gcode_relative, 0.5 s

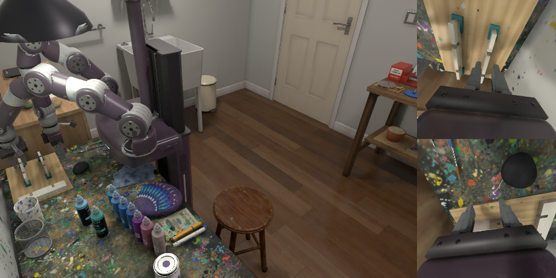R 314 -172 64, 0 1 -100, -6 100 1, 55. L 469 -155 90, 2 -25 -97, 100 9 0, 25. Base. Camera 323 1054 829, -46 -69 -56, -83 55 0

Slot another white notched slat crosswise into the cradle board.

T1 G91 G1 X4.0 Y21.5 Z16.9
T2 G91 G1 X-1.3 Y56.4 Z27.5 A1.2 B2.9 C10.4 S28.0
